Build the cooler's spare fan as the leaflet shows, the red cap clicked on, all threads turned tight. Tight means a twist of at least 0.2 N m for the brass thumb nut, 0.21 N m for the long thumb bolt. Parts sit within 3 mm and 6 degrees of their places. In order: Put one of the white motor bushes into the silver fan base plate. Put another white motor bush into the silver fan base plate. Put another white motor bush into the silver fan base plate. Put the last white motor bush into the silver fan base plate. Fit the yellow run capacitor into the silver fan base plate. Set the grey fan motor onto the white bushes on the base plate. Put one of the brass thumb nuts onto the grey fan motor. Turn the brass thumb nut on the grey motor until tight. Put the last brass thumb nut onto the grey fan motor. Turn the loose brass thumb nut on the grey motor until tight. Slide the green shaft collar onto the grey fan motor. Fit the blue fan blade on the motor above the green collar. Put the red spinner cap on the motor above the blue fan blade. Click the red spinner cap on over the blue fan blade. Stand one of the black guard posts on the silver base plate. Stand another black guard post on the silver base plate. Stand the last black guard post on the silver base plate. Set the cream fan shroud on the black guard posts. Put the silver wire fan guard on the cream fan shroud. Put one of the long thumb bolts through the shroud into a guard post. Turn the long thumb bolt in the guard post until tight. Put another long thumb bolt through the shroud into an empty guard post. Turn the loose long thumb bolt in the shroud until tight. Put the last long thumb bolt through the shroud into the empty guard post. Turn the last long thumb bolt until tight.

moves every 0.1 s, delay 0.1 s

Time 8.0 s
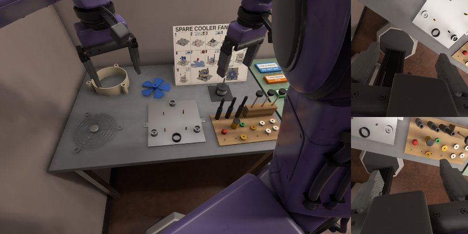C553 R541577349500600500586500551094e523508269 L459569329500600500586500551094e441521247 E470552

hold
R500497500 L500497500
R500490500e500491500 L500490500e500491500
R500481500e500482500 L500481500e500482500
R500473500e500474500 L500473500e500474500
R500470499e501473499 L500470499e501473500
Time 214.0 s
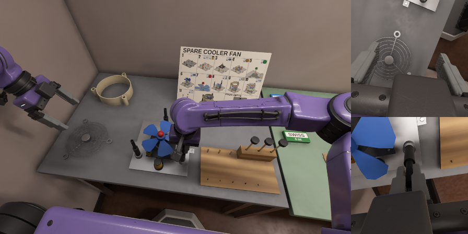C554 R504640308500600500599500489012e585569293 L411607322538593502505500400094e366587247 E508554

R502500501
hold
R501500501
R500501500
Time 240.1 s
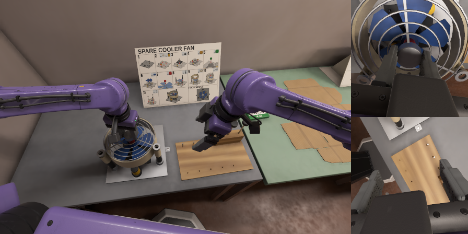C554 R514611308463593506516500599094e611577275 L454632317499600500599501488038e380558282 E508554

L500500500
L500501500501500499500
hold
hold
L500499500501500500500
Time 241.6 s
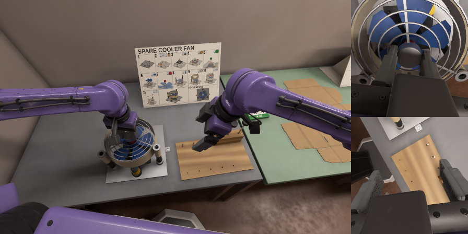C554 R514611308463593506516500599094e611577276 L453634318500600502599501488038e380559281 E508554

hold
hold
R512503499500505499460 L500500500500500500511
R525506499499512497460 L500499500501501500500
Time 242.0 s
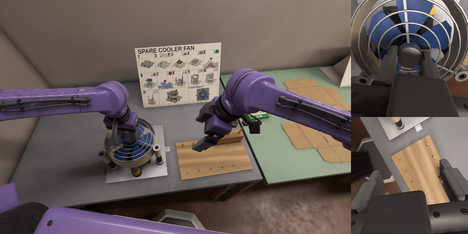C554 R514611308463593506516500599094e611577276 L454634318500600502599500488038e380559282 E508554

R540509498499521495461 L499489501501504500500
R547511497498528494500e523494469 L497478502502510500500
R549511497497533493500e522496469 L491470507504519499500
R548511497495536493500 L485471511507528498540
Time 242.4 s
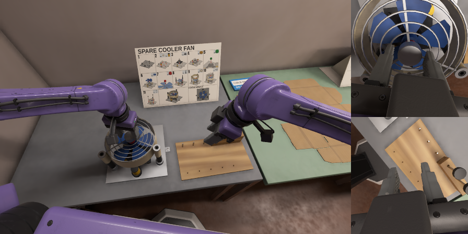C554 R526614308469594512537500593037e618576267 L453631318500600503599500484049e379559280 E508554

R545510497494536493500 L481476513508534497540
R544510497494536494500 L480480514507536496515
R544510497494536494500 L482483513506536496500
R546511496493536495500 L483483513506536495500
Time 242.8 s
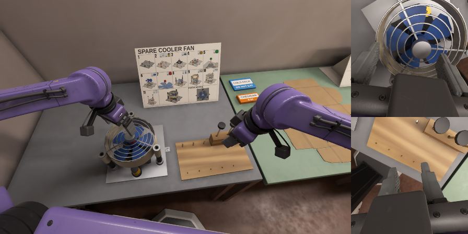C554 R542618307483597517573501568037e625574257 L447622322506599511585500448094e373563271 E508554

R548511495492535496500e510502475 L484485512506536494500
R548511494493532497500 L483485512505536493500
R542510495494526497500 L483486511504536493500
R534508496496518498500 L482485511504536493500
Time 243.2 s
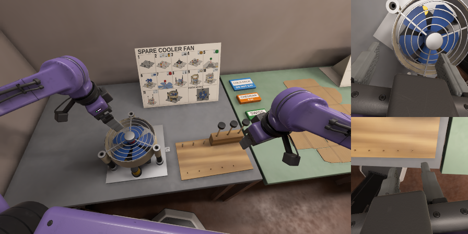C554 R559622306495599513595501531037e628573248 L441616327519597512555500416094e369568263 E508554

R520505498497510499500 L480484512503536492500
R509502499 L479484513502536492500
L479484513501532493500
L480485511500525494500
